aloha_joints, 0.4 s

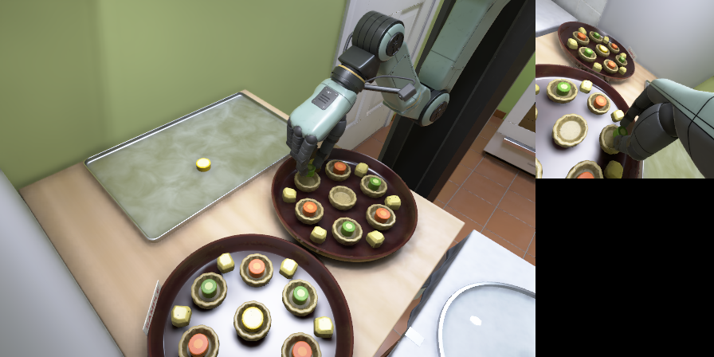R joints 13 4 131 3 -96 -3, 537 -74 68, 3 0 -100, 99 -15 3, 7, tips 19 38 148, 21 76 150, 8 53 80, -13 50 72. Torso joints 549. Base. Camera 969 167 511, -54 -44 -71, -68 73 7
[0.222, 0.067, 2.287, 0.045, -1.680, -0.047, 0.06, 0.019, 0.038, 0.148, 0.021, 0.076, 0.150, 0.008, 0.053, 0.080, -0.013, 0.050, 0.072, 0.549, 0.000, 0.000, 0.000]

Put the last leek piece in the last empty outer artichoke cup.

[0.220, 0.033, 2.261, 0.044, -1.616, -0.048, 0.05, 0.020, 0.038, 0.148, 0.021, 0.076, 0.150, 0.008, 0.053, 0.080, -0.013, 0.049, 0.072, 0.549, 0.000, 0.000, 0.000]
